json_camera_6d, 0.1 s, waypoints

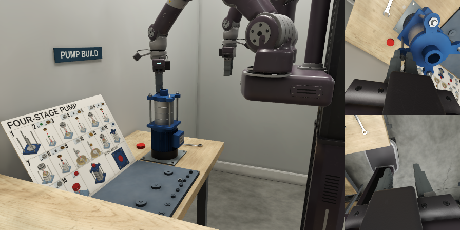R 265 -200 1293, -1 97 26, 37 -24 90, 44. L -56 -109 1122, 1 97 25, 8 25 -96, 12. Base. Camera 1180, 0 -97 -26
{"right": {"position": [0.265, -0.200, 1.293], "rotation": [-0.929, -0.107, 0.356, 0.371, -0.235, 0.898], "gripper": 0.044}, "left": {"position": [-0.056, -0.109, 1.122], "rotation": [0.997, -0.029, 0.074, 0.079, 0.252, -0.965], "gripper": 0.012}, "base": [0.000, 0.000, 0.000]}

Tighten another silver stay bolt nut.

{"right": {"position": [0.265, -0.200, 1.293], "rotation": [-0.929, -0.107, 0.356, 0.371, -0.237, 0.898], "gripper": 0.044}, "left": {"position": [-0.056, -0.109, 1.120], "rotation": [0.840, 0.132, -0.526, -0.542, 0.221, -0.811], "gripper": 0.000}, "base": [0.000, 0.000, 0.000]}
